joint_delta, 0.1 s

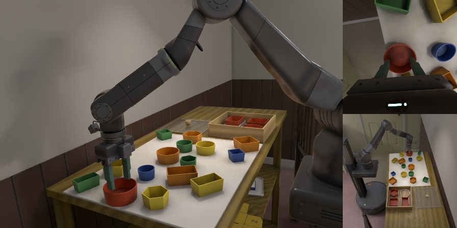R joints -35 56 67 0 57 34, 595 294 887, 0 0 -100, 3 -100 0, 57. Torso joints 481. Base. Camera 70 786 1243, 54 -81 -24, -84 -54 -6

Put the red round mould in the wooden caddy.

R502499502500498498500 B500500500
